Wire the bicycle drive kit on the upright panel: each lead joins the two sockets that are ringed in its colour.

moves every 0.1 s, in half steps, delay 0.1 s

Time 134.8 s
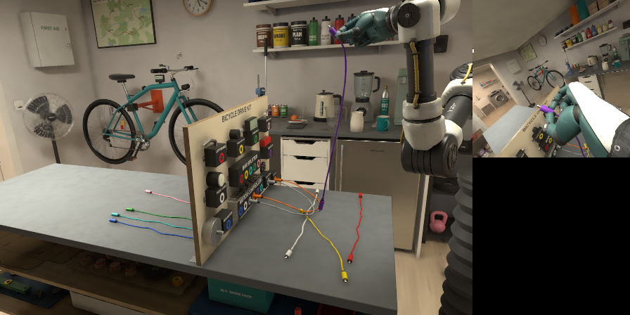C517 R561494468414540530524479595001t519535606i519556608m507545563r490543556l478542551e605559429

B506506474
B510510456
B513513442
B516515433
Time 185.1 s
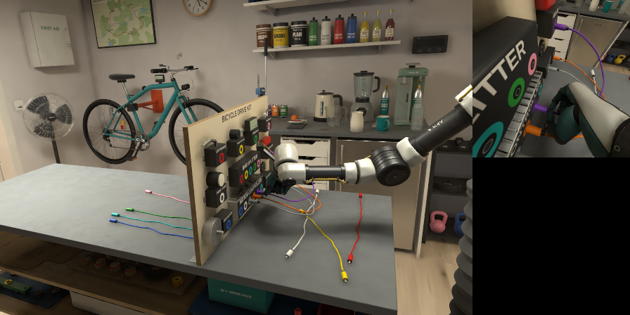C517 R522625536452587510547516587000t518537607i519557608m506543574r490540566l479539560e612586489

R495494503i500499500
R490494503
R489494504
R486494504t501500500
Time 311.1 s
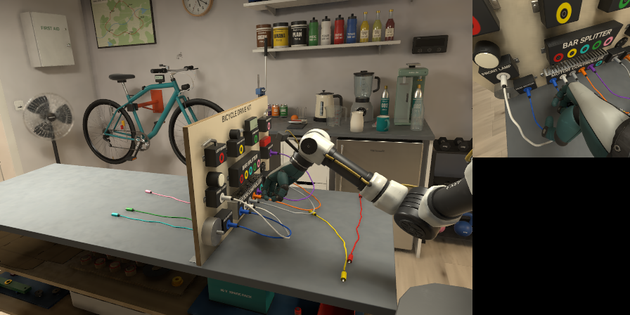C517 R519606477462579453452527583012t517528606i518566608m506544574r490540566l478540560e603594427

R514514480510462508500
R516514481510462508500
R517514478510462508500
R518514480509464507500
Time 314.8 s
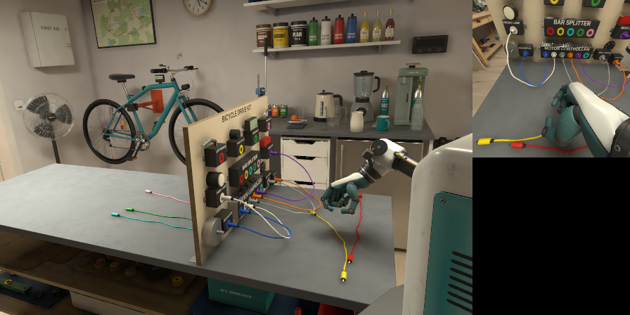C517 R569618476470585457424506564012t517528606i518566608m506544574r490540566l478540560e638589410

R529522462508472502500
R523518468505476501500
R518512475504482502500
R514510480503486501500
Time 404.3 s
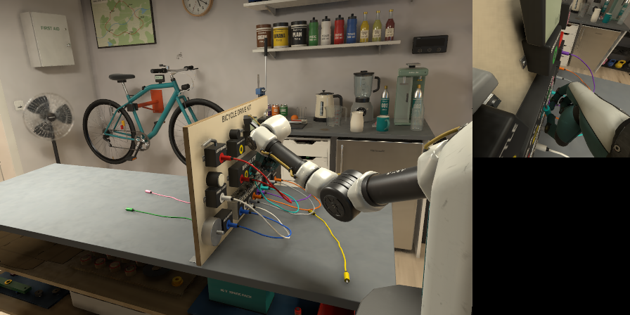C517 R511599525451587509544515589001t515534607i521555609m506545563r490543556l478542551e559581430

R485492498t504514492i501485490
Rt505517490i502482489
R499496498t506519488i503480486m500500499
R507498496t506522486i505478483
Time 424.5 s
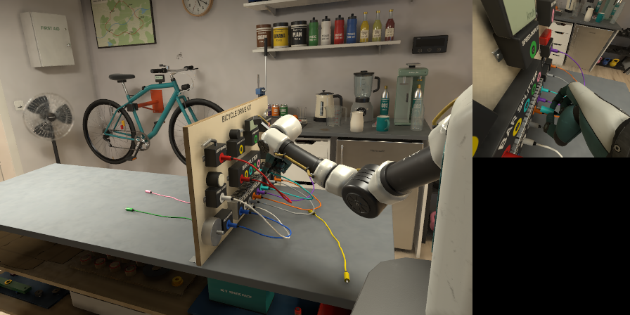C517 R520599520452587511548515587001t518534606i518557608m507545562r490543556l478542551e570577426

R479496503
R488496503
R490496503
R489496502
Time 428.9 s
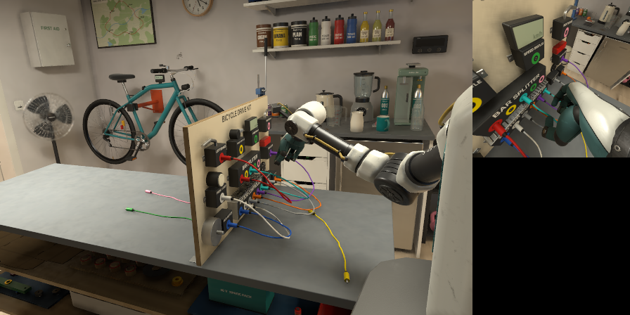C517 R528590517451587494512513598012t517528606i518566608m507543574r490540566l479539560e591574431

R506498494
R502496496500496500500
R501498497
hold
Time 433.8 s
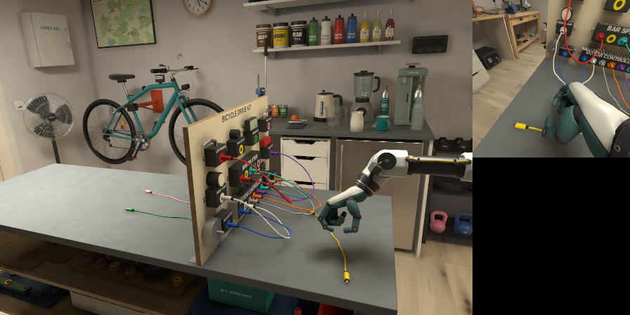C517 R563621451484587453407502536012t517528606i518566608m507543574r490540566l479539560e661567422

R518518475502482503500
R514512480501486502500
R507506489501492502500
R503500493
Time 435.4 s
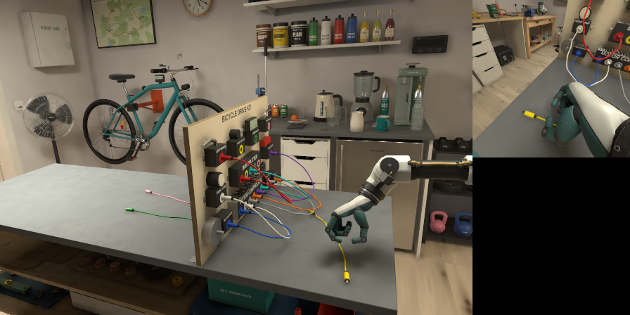C517 R567625446488587453403500525012t517528606i518566608m507543574r490540566l479539560e663568421

R489532458
R484546442500498500500
R484546442
R488546456
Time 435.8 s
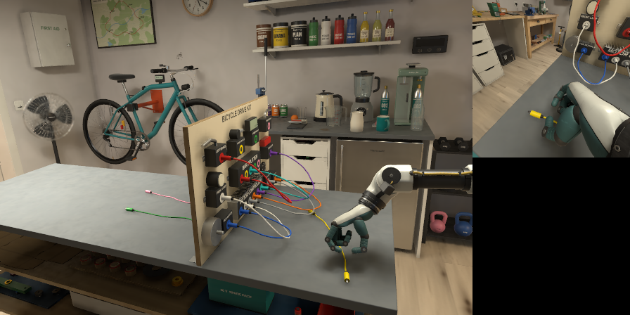C517 R565631440488587453403500524012t517528606i518566608m507543574r490540566l479539560e662573418

R495542475
R498532492
R501524497
R499516498
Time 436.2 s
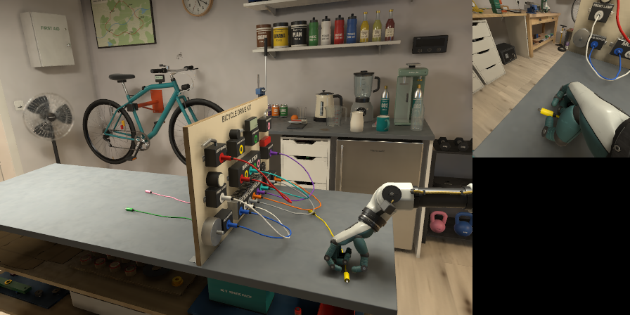C517 R563640435488587453403500524012t517528606i518566608m507543574r490540566l479539560e660581413

R499510498
hold
R501500497
Rt500505500i500495500
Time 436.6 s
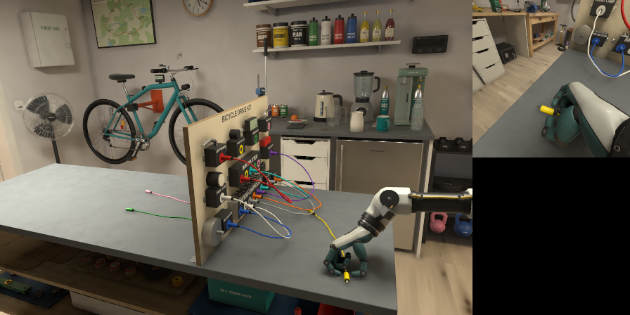C517 R563642435488587453403500524012t517528606i518566608m507543574r490540566l479539560e659583411

hold
Ri501495500
Ri501495500
Ri501495500
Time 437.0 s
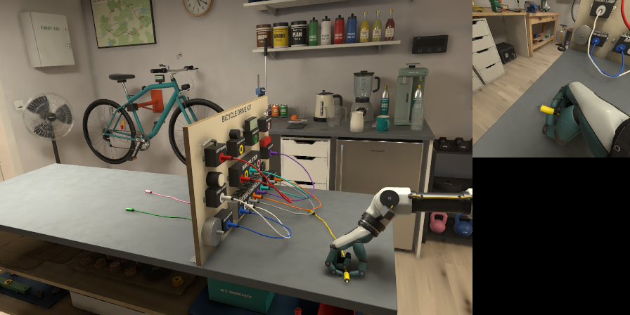C517 R563642435488587453403500524005t518532606i518561608m507543574r490540566l479539560e659583411

Rt499502500i500495500
Rt499503500i500495500
Rt500500499i500499499
Rt500502498i500497498m500500498r500500498l500500498
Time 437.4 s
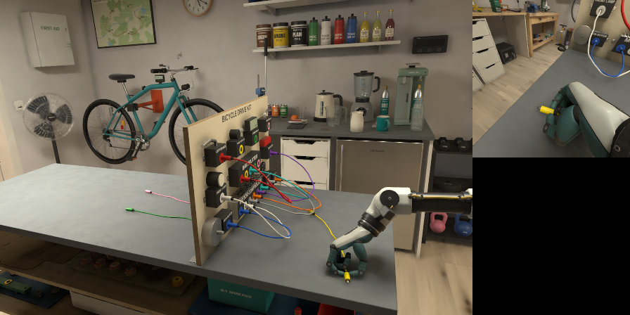C517 R563642435488587453403500524002t518533607i518557608m507543574r490540566l479539560e659583411

Rt501505497i501495496m500500497r500500497l500500497
Rt500503499i500497498m500500497l501500497
Rt500501500i500498499m500500497r500500497l501501497
Ri500499500m500500497r500500497
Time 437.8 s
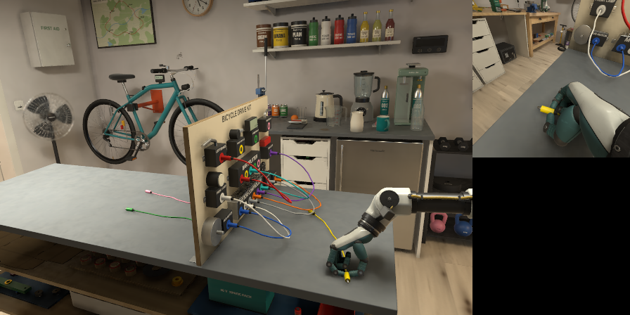C517 R563643435488587453403500524001t518534605i519557607m507543571r490540563l479539557e659583411

Ri500498499m500500497l500500498
Rt500501499i501497499m500500497r500501497l500500498
Rt500502499m500500497l500500498
R501494497t500505497i501494497m500500497r500501498l500501498
R501486497t500508496i501491495r500501498
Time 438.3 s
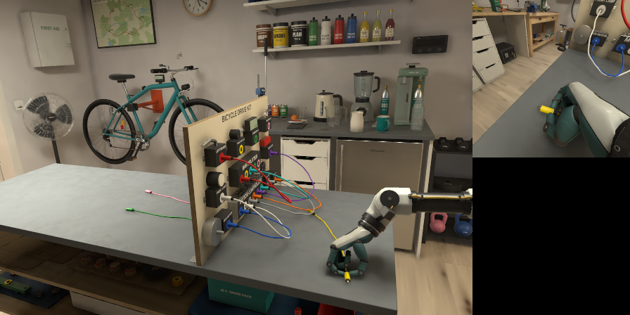C517 R563643435488587453403500524001t518534606i519557607m507544567r490541559l479540554e659583411

R499476498t500506497i501492496m500501498l500501499
R498466497t500504499i501494498m500501498r500501498l500501498
R500456500i501495498
R500444507497500499500r499501499l500501499
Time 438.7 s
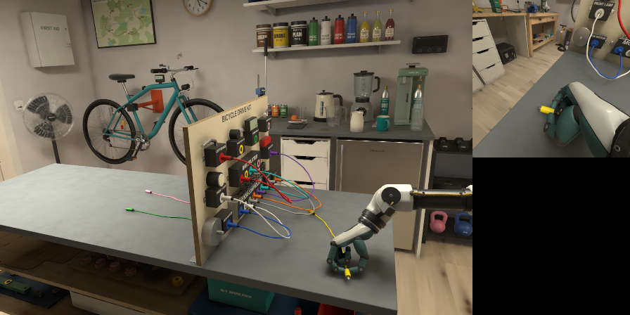C517 R563639435488587453403500524001t518535605i519557607m507544564r490542557l478541552e661581413

R503430524495504496500r499501499
R502420543491506496500
R506410557490508495500
R510406564487510494500
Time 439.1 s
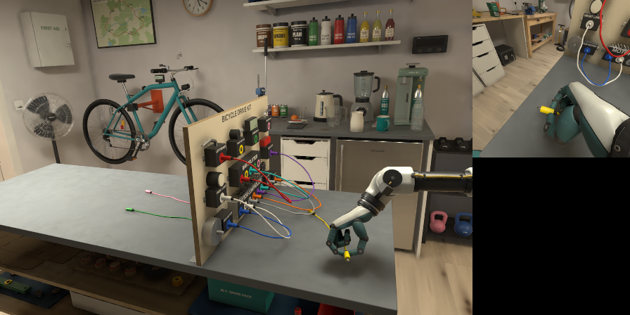C517 R564627439489586450403502526001t517534606i519557608m507545563r490543556l478542551e662572419

R513400564487512494500
R515400563485512495500
R519398563485514495500
R523398561486514497500
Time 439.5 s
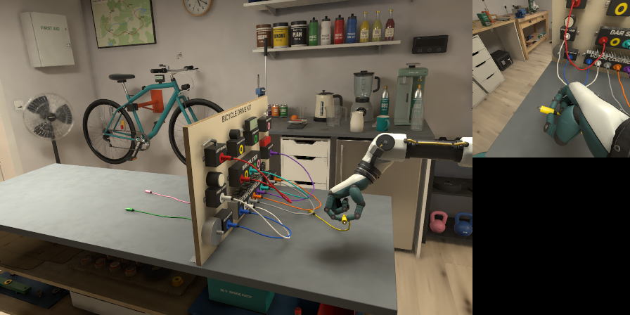C517 R566608452488582444406508533001t517534606i519557608m507545563r490543556l478542551e661559426

R526396559487516498500
R528396555486516499500
R529396553486518499500
R530396550487520501500
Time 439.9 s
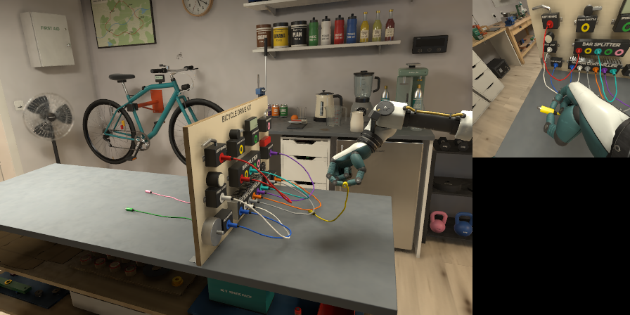C517 R570588464483576438410514541001t517534606i519557608m507545563r490543556l478542551e660548430

R527394545488522503500
R524390544486524504500
R510392536485526507500
R489396528486530508500
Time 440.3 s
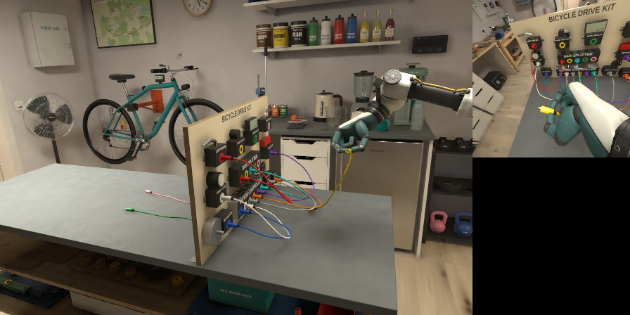C517 R575568474472570434417517553001t517534606i519557608m507545563r490543556l478542551e660540431

R460410515489534509500t501505498i501494497
R433422505492538510500t501504498i501495497m500501499
R418436495496540509500i501494497
R414446489499540510500t501506498
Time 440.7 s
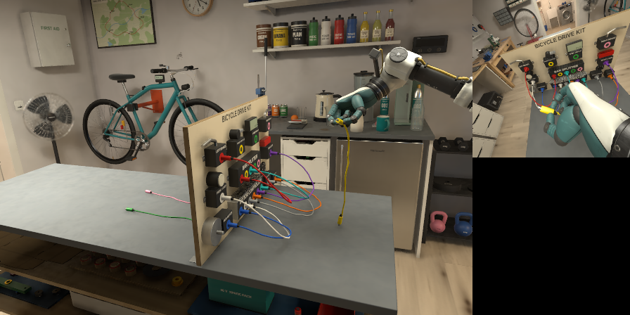C517 R568550479454562437429517569001t517534606i519557608m507545563r490543556l478542551e656539432

R421454484503540510500t501507497i501492496
R429462482506540510500t501508496
R437466480506540510500t501509495i502491495
R445472475507540512500t501508496
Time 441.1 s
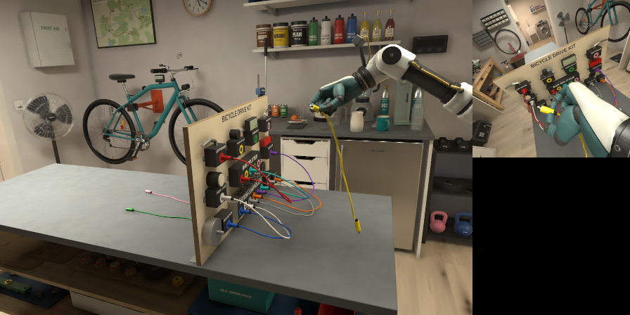C517 R551540478435560453450512585001t518534606i519556608m507546562r490543556l478542551e651545431

R455474471509540511500t501504498i501495497
R464478468512540512500i501495498
R477480465512538512500
R487482463512538512500t501505498i501494497
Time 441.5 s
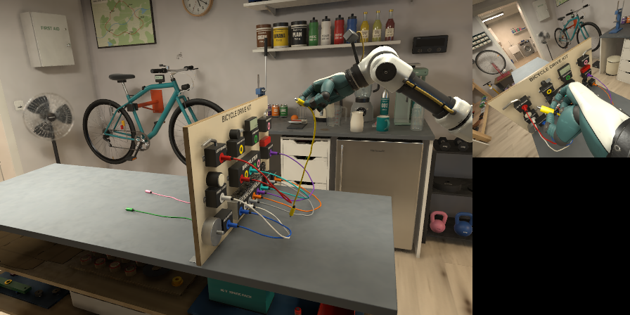C517 R541536474421556476473504596001t518535606i519556608m507546562r490543556l478542551e645554428

R501482462512538512500t500504498i500495497
R511484461513538511500i500494497
R524486458515538510500t501505497i501493496
R532488455514538508500t501507497i502492496
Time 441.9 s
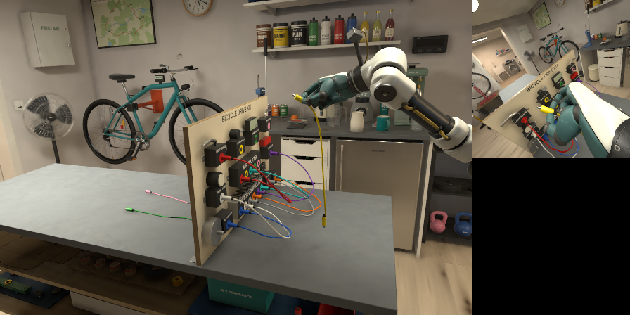C517 R540533468414551502499495600001t518534606i518557608m507546562r490543556l478542551e640564423

R542490454514538508500t501508496i502491495
R549490454513538506500t501509496
R560494452513540506500t501510495i501490494
R566496451513540506500
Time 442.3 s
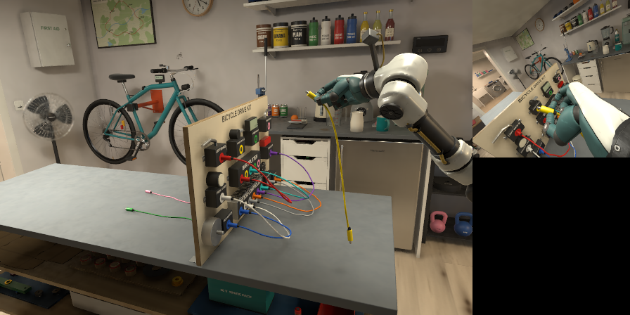C517 R548531461415544528525487596001t518535606i519556608m507546562r490543556l478542551e634574416

R572498450515540505500
R575498450514538503500
R575500450511538503500
R573502454509534504500
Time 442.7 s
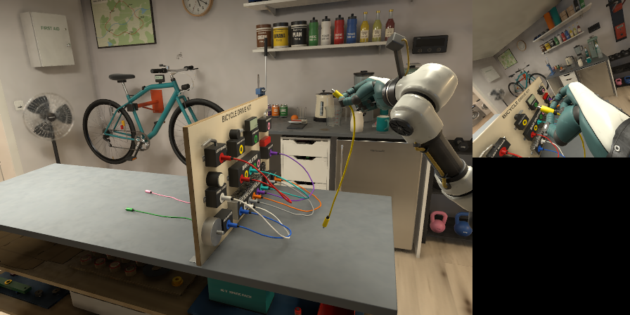C517 R562530452424537553550480584001t518535606i519556608m507546562r490543556l478542551e629585405

R562502460508530502500
R552502466507526500500
R542502473505520501500
R535502477504516500500
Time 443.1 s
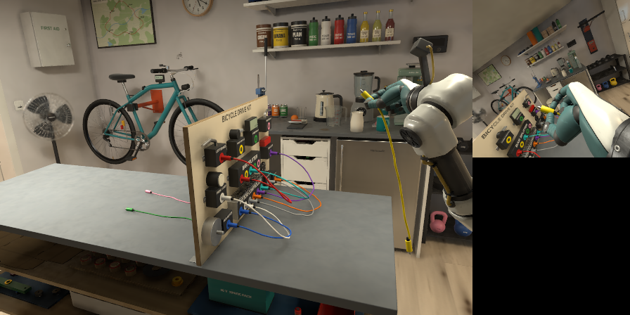C517 R575530445436531570567478571001t518535606i519556608m507546562r490543556l478542551e627592396

R525500483503512501500t501506497i502493496
R512498488t501503499i501495498
hold
Ri500495497
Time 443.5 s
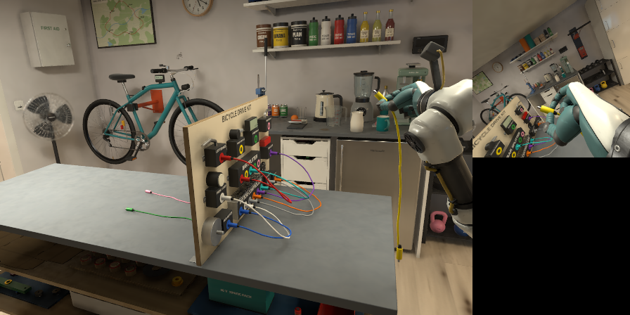C517 R581531442442529576573477565001t518534606i519556608m507546562r490543556l478542551e626594392

R499496498t500504498
hold
B500499501
B500494504
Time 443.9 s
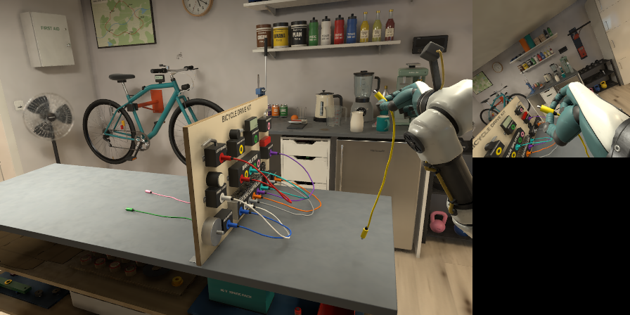C517 R581531442442529576573477565002t518534606i519556608m507546562r490543556l478542551e626594392

B499488509
B498480515
B497473520
B496467525
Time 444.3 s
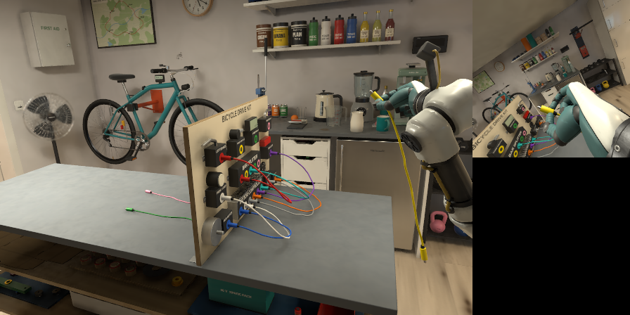C517 R579531444440529575571477566002t518534606i519556608m507546562r490543556l478542551e626594397

B496462529
B496457532
B496454534
B495452536
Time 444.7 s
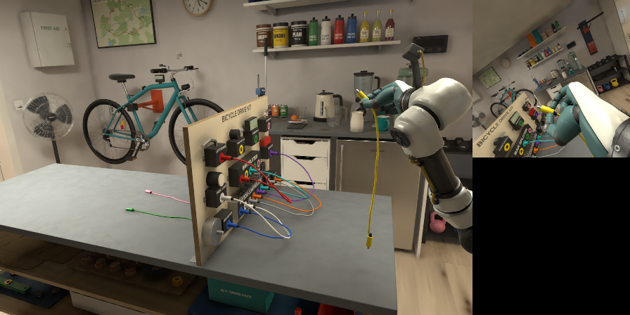C517 R573531454434529570566477572002t518534606i519556608m507546562r490543556l478542551e624594409

B495451537
B495450538
B496451537
B496453536
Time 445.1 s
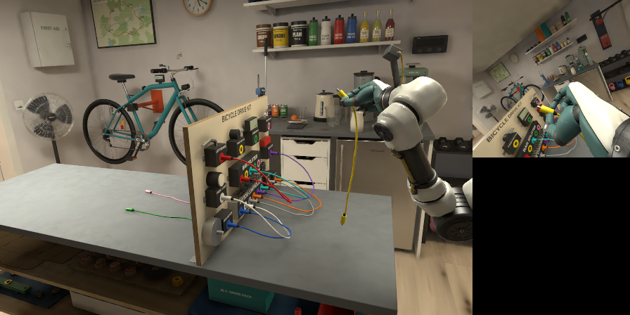C517 R565531464428529562558477578002t518534606i519556608m507546562r490543556l478542551e619594425

B496457533
B496460530
B496465526
B497471522
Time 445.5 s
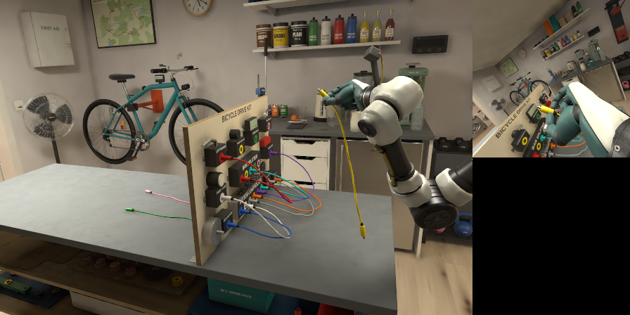C517 R555531474422529555550477583002t518534606i519556608m507546562r490543556l478542551e613594438

B497478517
B498485511
B499492506
hold
